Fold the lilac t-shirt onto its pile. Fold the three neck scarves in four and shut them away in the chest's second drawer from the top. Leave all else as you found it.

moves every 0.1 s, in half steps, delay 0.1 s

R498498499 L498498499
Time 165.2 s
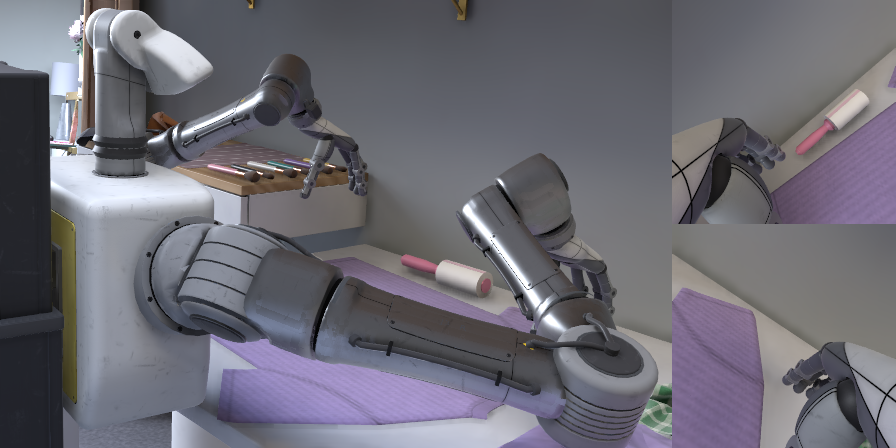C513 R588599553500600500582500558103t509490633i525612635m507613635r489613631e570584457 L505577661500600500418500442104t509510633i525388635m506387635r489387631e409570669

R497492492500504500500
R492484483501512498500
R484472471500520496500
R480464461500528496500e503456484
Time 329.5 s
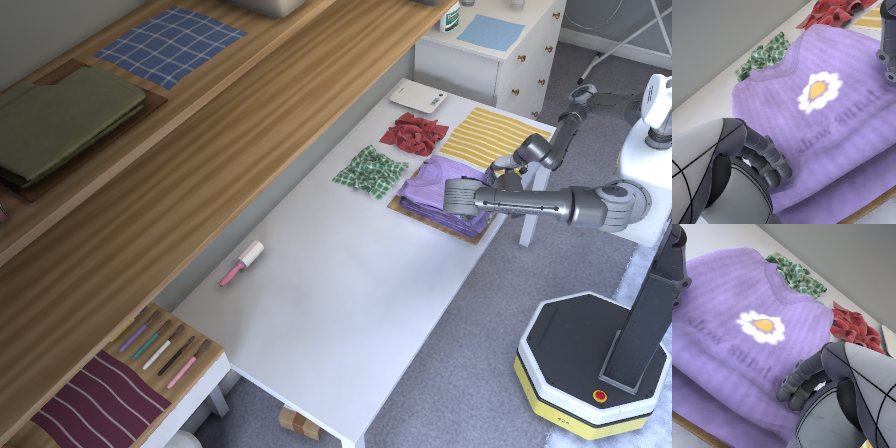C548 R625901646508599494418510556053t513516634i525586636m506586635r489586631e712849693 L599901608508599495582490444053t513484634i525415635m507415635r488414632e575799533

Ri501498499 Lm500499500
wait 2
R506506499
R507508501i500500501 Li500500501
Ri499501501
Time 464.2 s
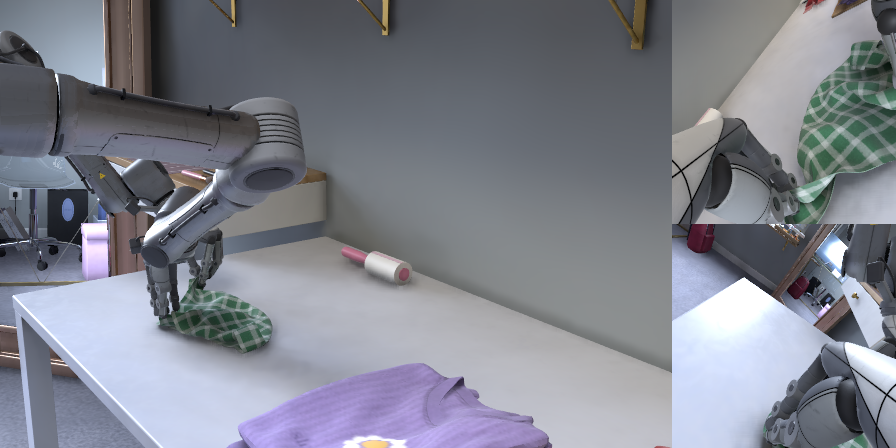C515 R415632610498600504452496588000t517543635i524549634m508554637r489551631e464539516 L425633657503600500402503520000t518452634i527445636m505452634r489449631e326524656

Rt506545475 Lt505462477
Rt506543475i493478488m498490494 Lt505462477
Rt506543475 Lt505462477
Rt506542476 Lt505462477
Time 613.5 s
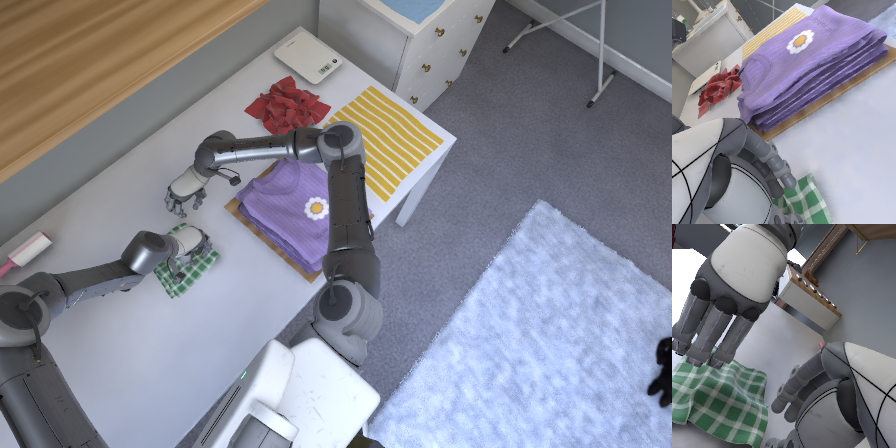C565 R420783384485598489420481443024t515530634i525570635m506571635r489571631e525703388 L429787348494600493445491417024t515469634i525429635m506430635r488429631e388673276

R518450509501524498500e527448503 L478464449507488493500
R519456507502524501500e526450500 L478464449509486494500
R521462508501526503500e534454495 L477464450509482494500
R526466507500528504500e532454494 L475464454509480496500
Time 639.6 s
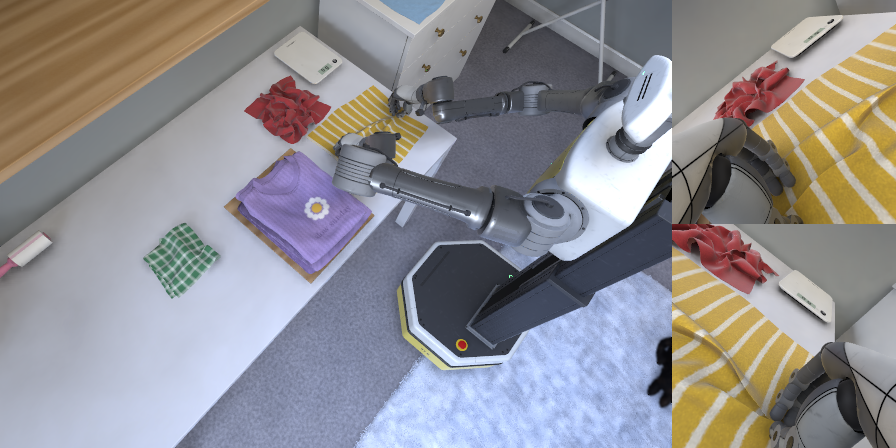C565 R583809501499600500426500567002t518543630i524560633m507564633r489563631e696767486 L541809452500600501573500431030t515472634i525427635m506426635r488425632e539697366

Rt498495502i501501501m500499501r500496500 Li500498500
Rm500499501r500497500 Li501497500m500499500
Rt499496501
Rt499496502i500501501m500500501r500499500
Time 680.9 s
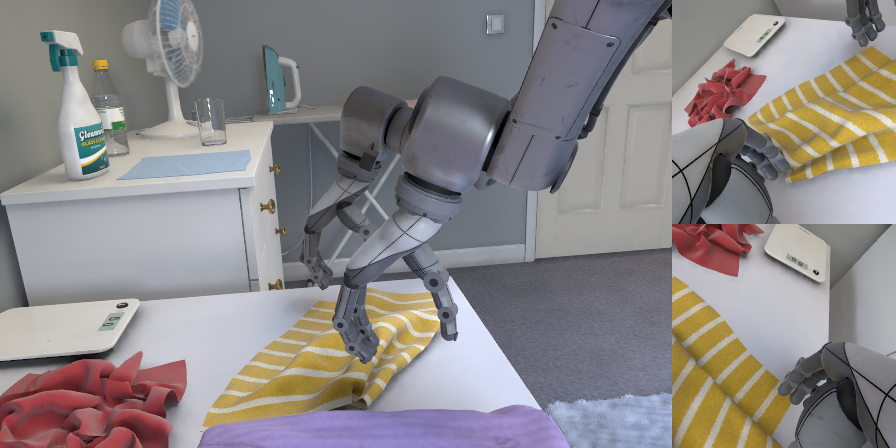C517 R498581452529595493407530523071t511507634i525595635m506595635r489595631e571549513 L512574389525597495594474477072t511493634i525405635m506405635r488405631e556464317

L508506498
hold
L506508499500502498500
R504506499 L508512498498506499500
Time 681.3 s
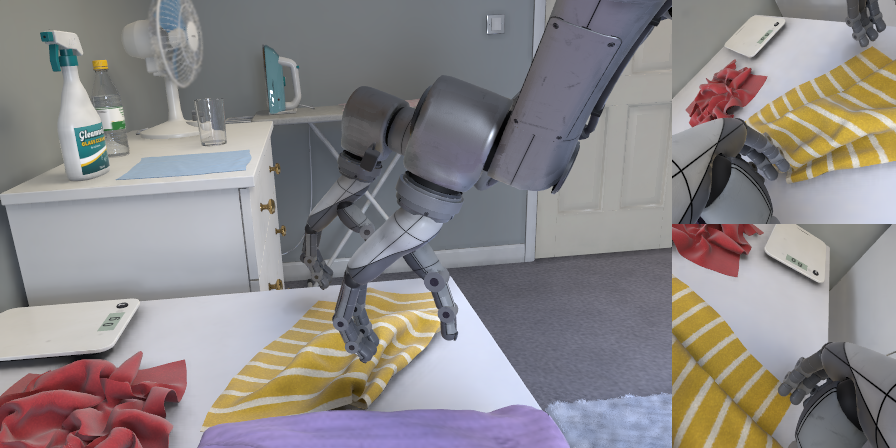C517 R498581452529596493407530523071t511507634i525595635m506595635r489595631e571549514 L512574389525597495594475477072t511493634i525405635m506405635r488405631e556464317

R504510499500502500500 L508518498498508499500
R503514497 L508526498500512498500
R503516497500502500500 L508530498500516498500
R503516497500502500500 L508530498498516499500
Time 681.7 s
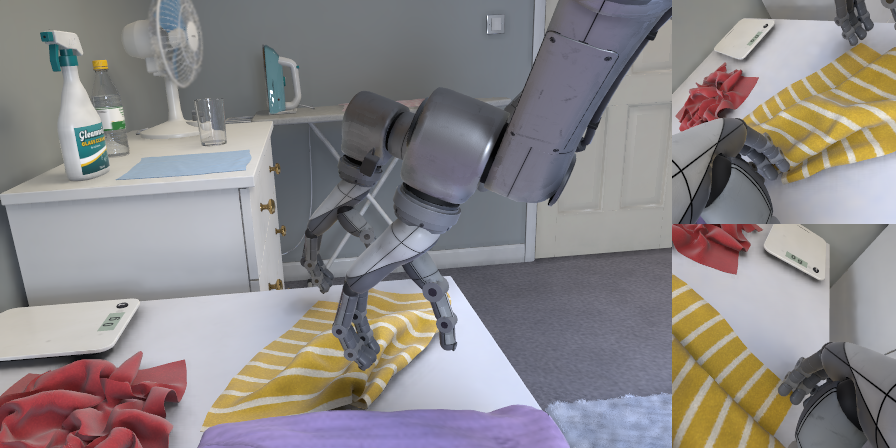C517 R498583452529595492408530524071t511507634i525595635m506595635r489595631e572550513 L511578389525597493592474470072t511493634i525405635m506405635r488405631e555466317

R503516497500502500500 L508530498498514500500e472522544
R504516499500502502500 L510530499500512500500e475524539
R504516499500502502500 L510530498500510498500
R504516499 L508530498
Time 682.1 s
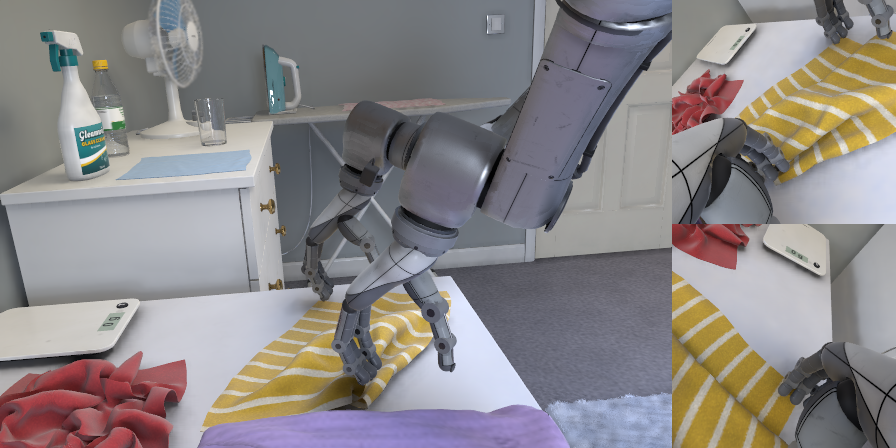C517 R498586452528596492408529526071t511507634i525595635m506595635r489595631e573551513 L511583389523597490588475461072t511493634i525405635m506405635r488405631e555469318

R502514500 L508530498
R502516500 L508530498
R504514499 L510528498
R504512499 L508522500
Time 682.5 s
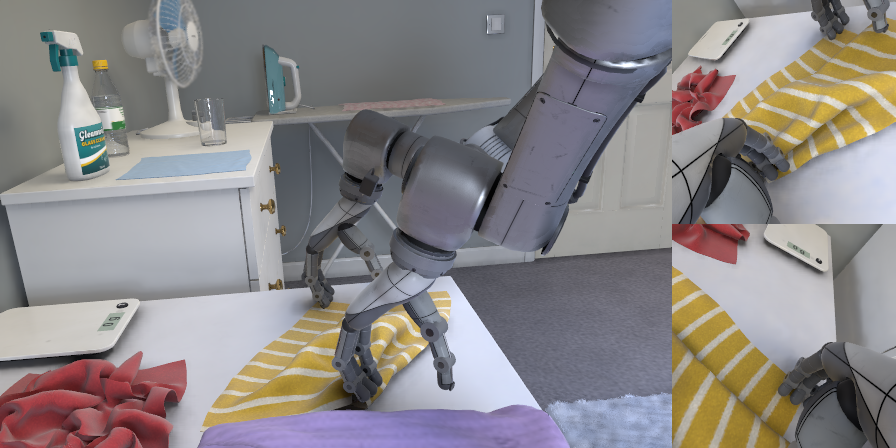C517 R497589452528596491408529526071t511507634i525595635m506595635r489595631e574552513 L511588388524597490588474460072t511493634i525405635m506405635r488405631e554473319

R504508499 L508516500
hold
Ri500501500 L510508498
Rm501501500
hold
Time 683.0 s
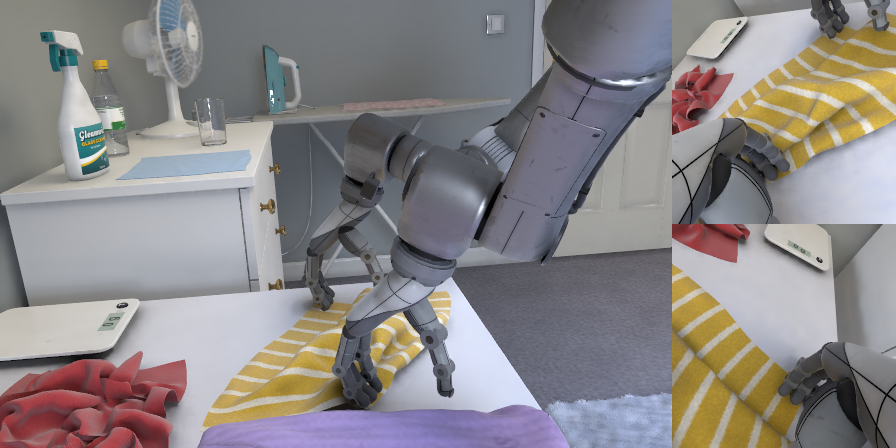C517 R497590452527596491408529526071t511507634i525594635m506594635r489595631e574553513 L511590389523597490588475460071t511493634i525405635m506405635r488405631e554476319

hold
R500504500m500501500 L514508498498500499500i500500501
R494504501500498498500 L520508497498498499500
R488504503500496498500 L526508495498494499500
R485504506500494500500i500502500 L530508496498492499500
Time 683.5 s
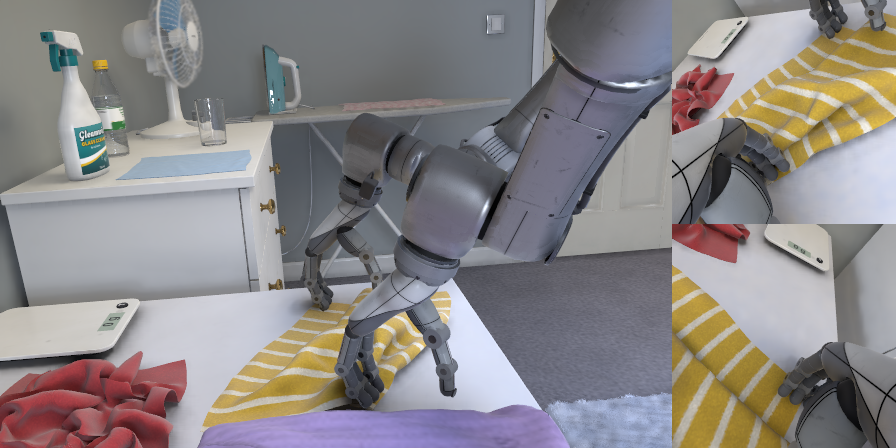C517 R497590452528596491408529526071t511507634i525593635m507594635r489595631e574552512 L512590388523597490588475460072t511493634i525405636m506405635r488405631e554476318

R485504506i500503500m500502500 L532508496500492498500
R485504506500496498500 L532508496500494498500
R485504506500494498500e459470475 L532508496498494499500i500500499
R483504506i501504500e459468475 L530508496498492499500
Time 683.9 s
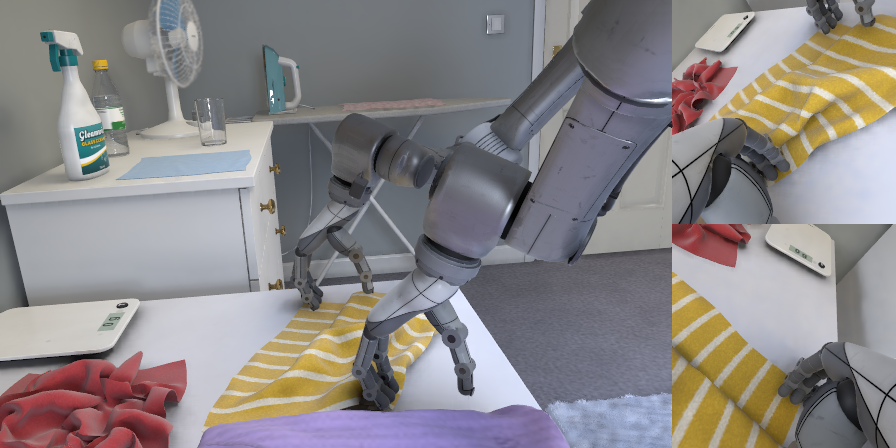C517 R493590453528596492407529522071t511507634i524593635m507595635r489595631e572550513 L517590388523597492591475466072t511493634i525405636m506405635r488405631e556479315

R483504506500496500500 L530508496497492497500
R484504504500494500500m499502501 L530506496498494499500
R486504503500494500500 L530506496500494498500i500501500
R486502502500494498500m500501501 L530506496500492498500e485506522
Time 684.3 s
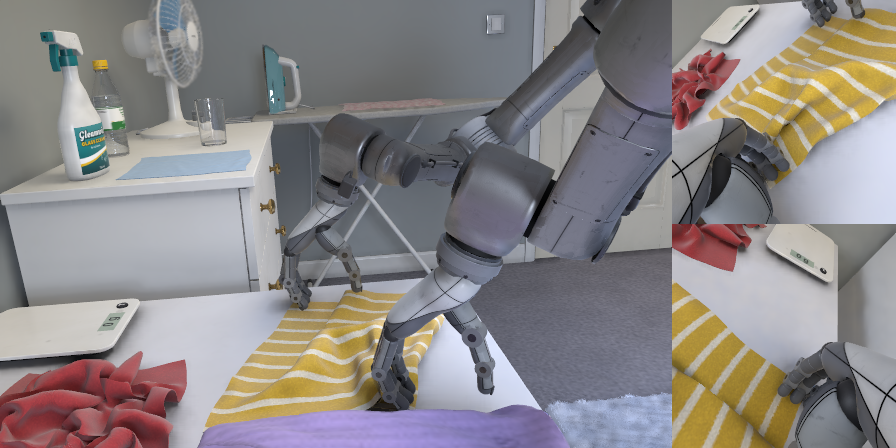C517 R488590454528596494406529519071t511507634i525594636m507595635r489595631e569547514 L522590387524597493593475471072t511493634i525405635m506405635r488405631e558480313

R486502502500494498500i500504500 L530506496498492499500
R485500500498494500500 L528506497498494499500
R489500499498494500500i500505499m500503500 L524506498498494499500
R495500497 L518506499
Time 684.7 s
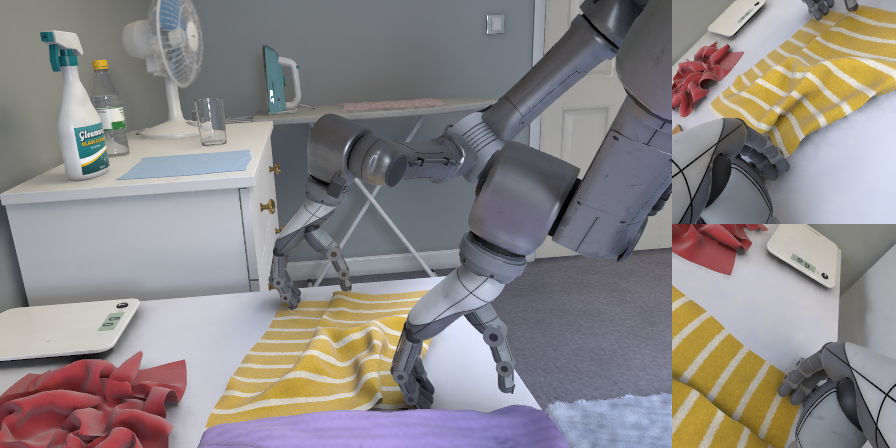C517 R484590456528596495406529516071t511507634i525594636m506594636r489595631e567545514 L527590387525597495594475477071t511493634i525405635m506405635r488405631e559482312

L512506499
Ri500505500
Rm500504501
hold
hold
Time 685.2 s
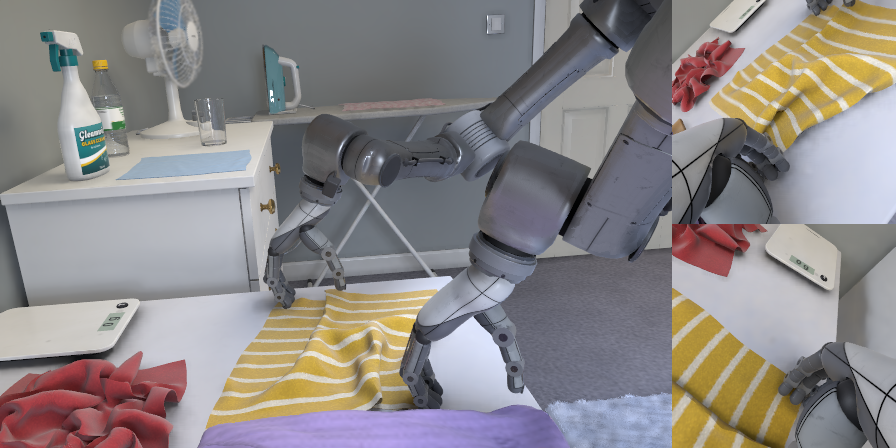C517 R482590456528596495405528515072t511507634i525596635m507594635r489595631e566545514 L529590387525597495594475479071t511493634i525405635m506405635r488405631e559482311

hold
Ri501503500 L506506500
L509508502
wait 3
L504500501500498498500i500499501
Ri500503500m500504500 L502494501
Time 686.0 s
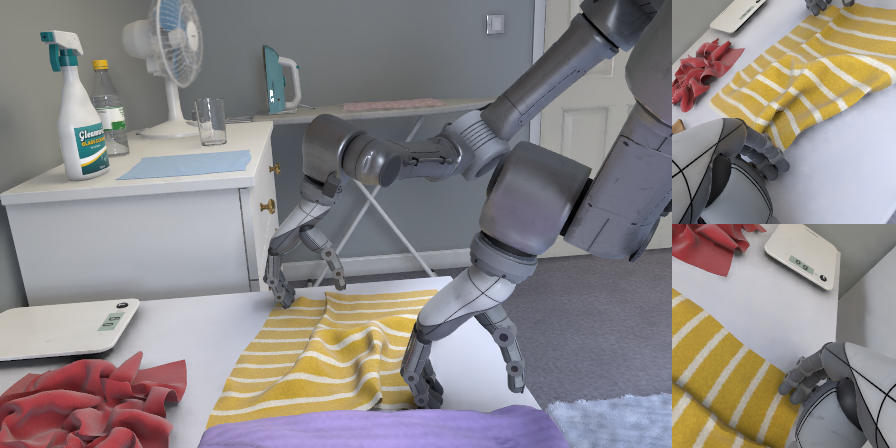C517 R482590457528596495405528515072t511507634i525595635m507594635r489595631e566545514 L529590387525597495594475479071t511493634i525406635m506405635r488405631e559483311

L501486504498496499500
Ri500502501 L499480504498494499500i500501500
L490486509498494500500
L482496511498494500500
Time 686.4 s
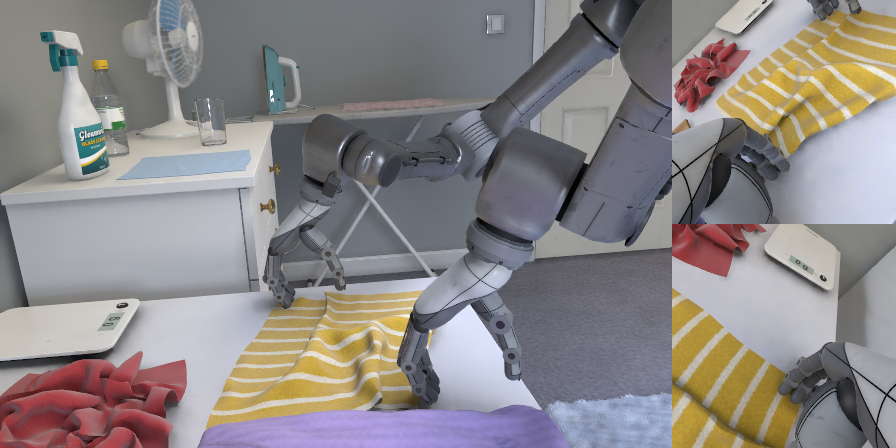C517 R482590457528596495405528515072t511507634i525595635m507596635r489595631e566545514 L528586388525597496595474482072t511493634i525405636m506405635r488405631e559480312

L480498511498496499500
L480498511500496498500
Rm499501501 L482508509500494500500
Ri499504499 L485518508e472512544
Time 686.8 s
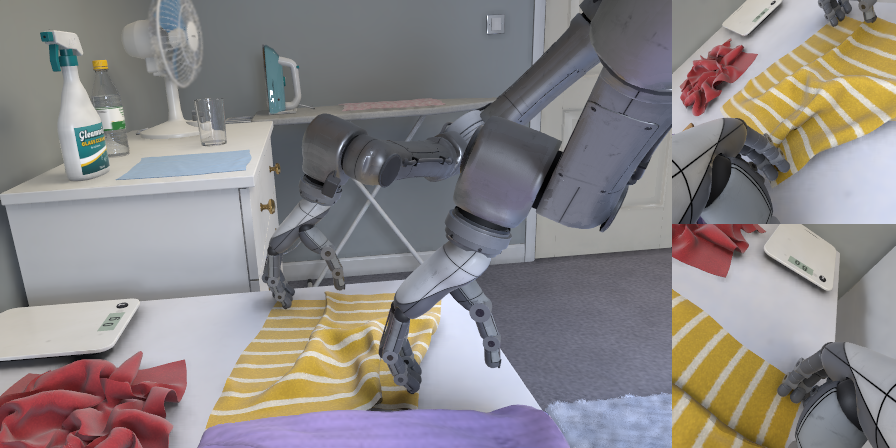C517 R482590457528596495405528515072t511507634i525594636m507597635r489595631e566545514 L523584390526597497596474486072t511493634i525405636m506405635r488405631e557478315

Rm499500501 L491526506498498500500e475518541
L494528501498498500500
L502526500
L506520500
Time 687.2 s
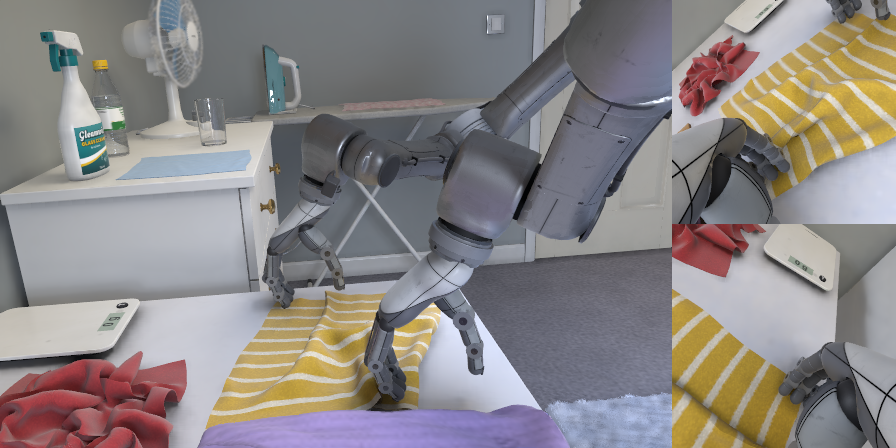C517 R482590457528596495405528515072t511507634i524596635m506595635r489595631e567544514 L519588391525597498596474489072t511493634i525405636m506405635r488405631e555480318

L506514500
Ri500502500m500501500
Ri501501500 L508510498
Rm501500500 Li501498500
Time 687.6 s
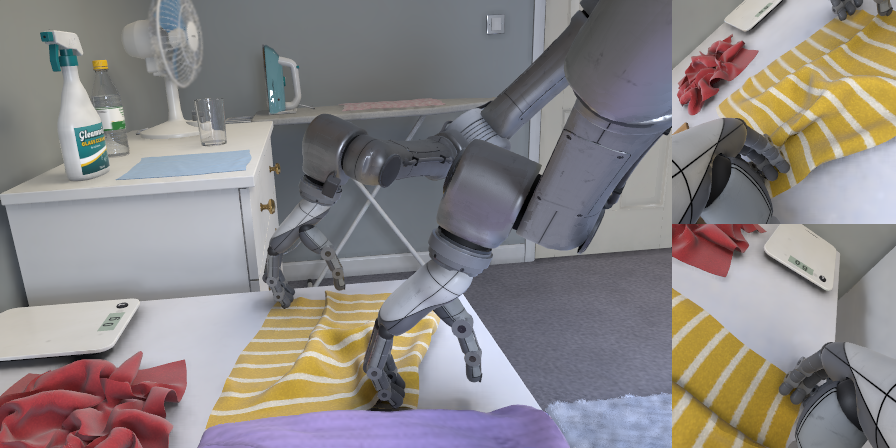C517 R482590457528596495405528515073t511507634i524596635m506596635r489595631e567544514 L519590392524597498596476489071t511493634i524406636m506406635r488405631e555482318

R507500488498496499500
R505498488 L514510497497500497500
R503498487498494499500i500501500 L519510495m500499501
R497498488498492499500i500501500 L527510493497498497500
R495496487498492499500 L533510492i500500499
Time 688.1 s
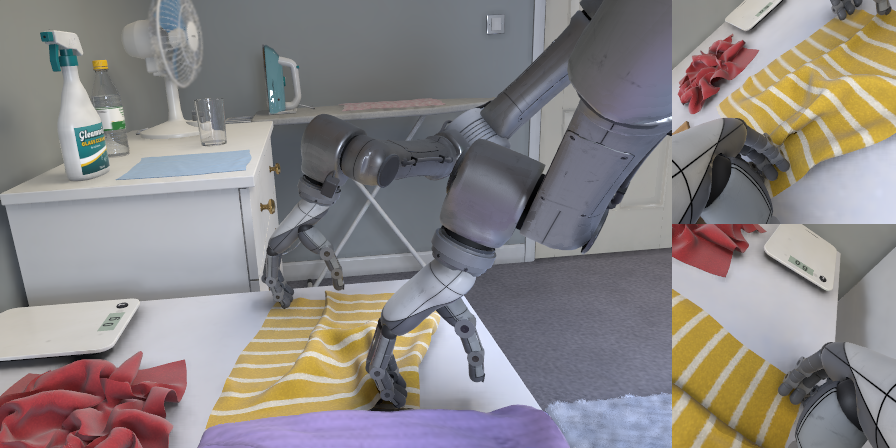C517 R482590457528596495405528515071t511507634i525594635m507594635r489595631e566544513 L520590392524597498596476489072t511493634i525404635m506405635r488405631e555483317

R493494487498492499500m500502501 L535510491499498496500
R492494485496492501500i501504500 L535510491499496496500
R492494485496492501500i501505500m500503501 L535510493i500501501
R493492487498492500500 L535510493498498499500i500501501m500499500
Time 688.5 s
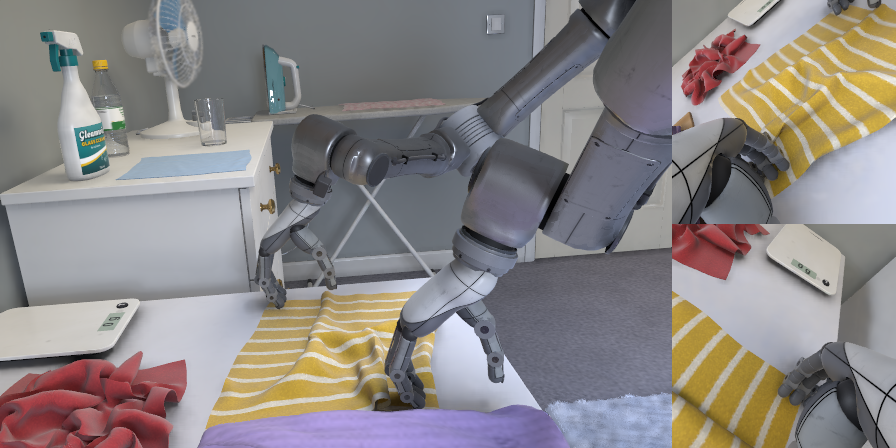C517 R479590457529596496405529512070t511507634i525593635m507593635r489595631e564542513 L525590390525597499597475492072t511493634i525404635m506405636r488405631e557484314

R492492485496490501500m500504501 L535510491498498499500
R494492483496490501500i500505500m500504500 L535510491497498497500m500500499e491500513
R493490481497490503500m500505500 L535510493497496497500
R493490479497490503500i500505500 L535510493
